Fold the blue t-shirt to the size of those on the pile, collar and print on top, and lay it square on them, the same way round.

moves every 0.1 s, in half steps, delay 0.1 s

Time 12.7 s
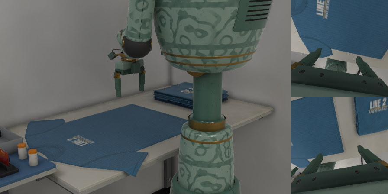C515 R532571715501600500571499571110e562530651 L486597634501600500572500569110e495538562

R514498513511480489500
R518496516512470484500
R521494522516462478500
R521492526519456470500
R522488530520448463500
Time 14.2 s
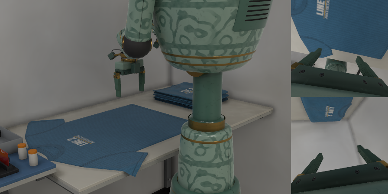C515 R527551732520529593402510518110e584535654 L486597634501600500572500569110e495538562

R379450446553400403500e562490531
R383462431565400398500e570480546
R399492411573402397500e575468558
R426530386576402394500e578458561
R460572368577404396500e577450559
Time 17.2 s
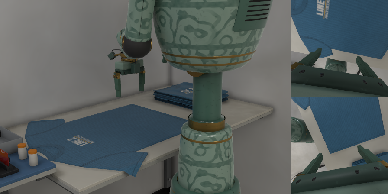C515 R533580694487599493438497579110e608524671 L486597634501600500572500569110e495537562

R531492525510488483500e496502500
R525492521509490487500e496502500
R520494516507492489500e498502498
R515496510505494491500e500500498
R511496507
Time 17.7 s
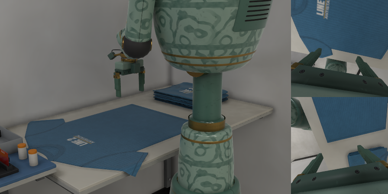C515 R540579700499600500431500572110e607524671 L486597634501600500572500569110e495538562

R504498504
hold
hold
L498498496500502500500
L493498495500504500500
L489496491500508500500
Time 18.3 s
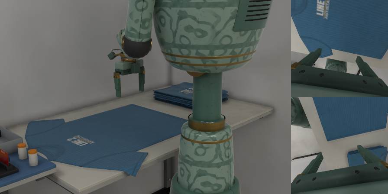C515 R541578700500600500431500572110e607524671 L486596633501600500573500568110e495538562

R500500498500498500495 L484492488500514500495
L478492482500520500500
R500498500500500500496 L471492479500524500496
L465488476500528500500
R500498500500500500496 L460486470500532500495
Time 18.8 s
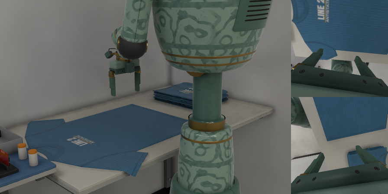C515 R541578700500600500431500572101e607524671 L480595629501600500584500555101e489538557

L458486467500534500500
R502500500500500500495 L456484467498536500496
L456484467498536500500
R500500500500500500496 L456486469500536500495
L456486469500536500500
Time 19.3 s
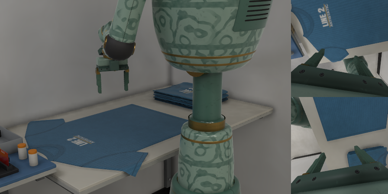C515 R541578700500600500430500572087e607524671 L468591621500600500597500524087e479536548

R500498498500500500495 L456484467500536500496
L456484467500536500500
R500500500500500500496 L456484467500536500495
R500500500 L456484467498536500500
R500500500500500500495 L456486467498534500496
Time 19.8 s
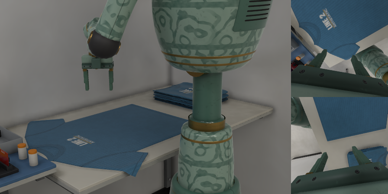C515 R541578700500600500430500572079e607524671 L456586612500600500599500489078e469532540

L456486467500534500500
R502500498502500500496 L456484469500536500496
R502498498 L456484467500536500500
R500498500500500500496 L456484467500536500496
L456486469500536500500
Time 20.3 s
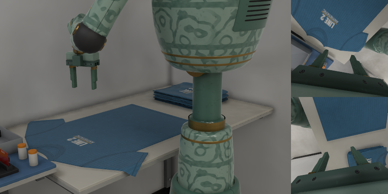C515 R541578700500600500430500572065e607524671 L444582603500600500590500457066e461527532

R500500500500500500497 L458486471500534500497
L465488472500528500500
L469488475500524500500
L476490481498520500500
R500500500500500500497 L482492486500516500497
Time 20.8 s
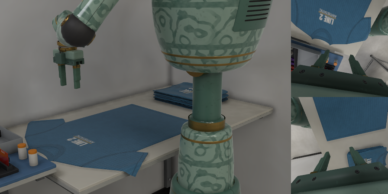C515 R541578700500600500430500572063e607524671 L433579596500600500574500433063e455522527

R500500500 L487496491500510500500
L491498495500506500500
hold
hold
hold
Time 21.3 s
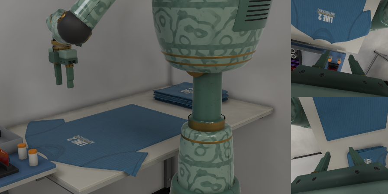C515 R541578700500600500430500572060e607524671 L431578594500600500569500428060e455521526

hold
hold
L502498500
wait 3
L502502500
R500508500e503502508 L502508500e496504498
R500518500e506508515 L500518498e489510495
R502528500e506516517 L500528498e485516496
R500536500e506522515 L500536500e485522496
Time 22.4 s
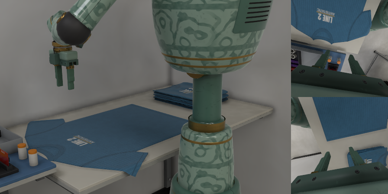C515 R541581700500600500431500572060e608525674 L431581594500600500569500428060e453523525

R500544500e504528514 L500544500e488528497
R502552500e503532512 L500552500e492534499
R500546498e503532510 L500548498e492534499
R500542500e501532510 L500542498e492534499
R500542500e501534508 L500540500e492534499
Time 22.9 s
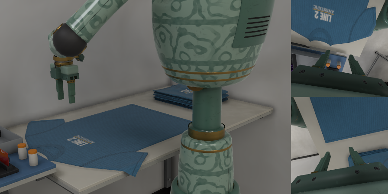C515 R541594700500600500430500572060e609534677 L431594594500600500569500428060e450532525

R502538500e503534508 L500538500e492534499
R502538500e503534508 L502538500e494534499
R500542500e501534508 L502542500e494536499
R500540500e501534508 L500540500e494536499
R500540498e501534508 L500540500e494536501
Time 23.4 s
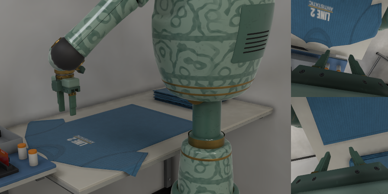C515 R541606700500600500430500572060e610543679 L431606594500600500570500428060e449541524

R500538498e501534508 L500538500e494534499
R500540500e501536508 L500540498e492534499
R502542500e501536508 L500542498e492536499
R502542500e501536508 L502542500e494538501
R500540500e499536508 L500540500e494536501
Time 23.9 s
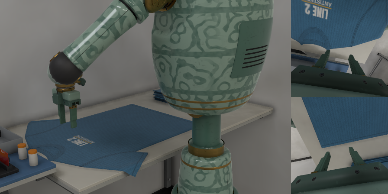C515 R541617700500600500431500572060e610553681 L431617594500600500569500428060e447551524

R500540500e499536508 L500540500e492534501
R500538500e501534508 L500538500e492534501
R500538500e501532510 L502538500e492534499
R500538500e501534510 L502540498e492534499
R500540498e501534510 L500540500e492536501
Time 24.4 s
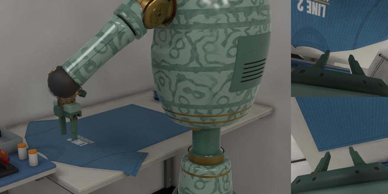C515 R541628700500600500430500572060e610563683 L431628594500600500570500428060e445561524

R500540498e501532510 L500538500e490534501
R502534500e501530512 L500532500e488530499
R500524502e504524514 L500524498e488526497
R500512500e501512512 L500514500e490514499
Re501500508 L500506500e494500501
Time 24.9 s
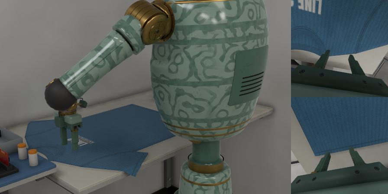C515 R541637700500600500430500572060e611569686 L431637594500600500569500428060e442568524

hold
hold
hold
hold
R500502498
R502504498 L502502498
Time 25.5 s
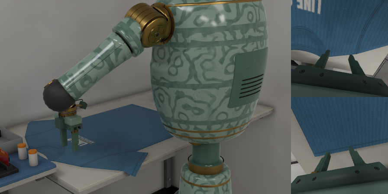C515 R541637700500600500430500572060e611569687 L431637594500600500569500428060e441567524

R502508498 L502506498
R502510498 L502510498
R502510496 L504510498
R504510496 L504510498
R504510496 L504510498
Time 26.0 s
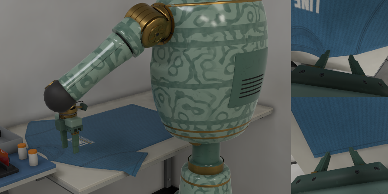C515 R541639699500600500430500572060e611570686 L432639594500600500569500428060e442568524

R502510496 L504510498
R502510496 L504510498
R504510496 L504510498
R504510496 L504510498
R502510496 L504510498
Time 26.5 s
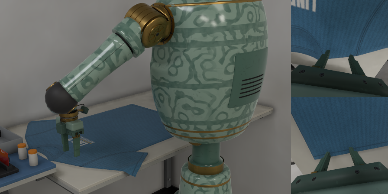C515 R542642698500600500430500572060e611571685 L432642593500600500569500428060e443569523

R502510496 L504510498
R502508496 L502510498
R502508496498502500500 L502508498
L502504500
R500502500500500500500
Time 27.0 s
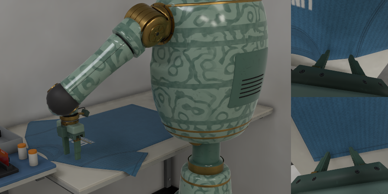C515 R542645697500600499431500572060e611572684 L433645593500600500569500428060e444570523

R500500500 L500500500
hold
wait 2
R500502500 L502502500
R500506500 L500504500
R500506498 L500506500
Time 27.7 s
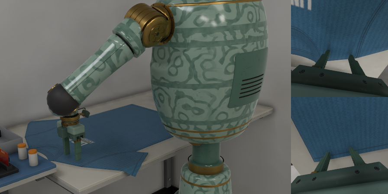C515 R542646698500600500431500572060e611572684 L433645593500600500569500428060e444571524

R500506498 L500506500
R502506500 L500504498
R502504500 L500504498
R502504500 L500504498
R500506500 L500506500
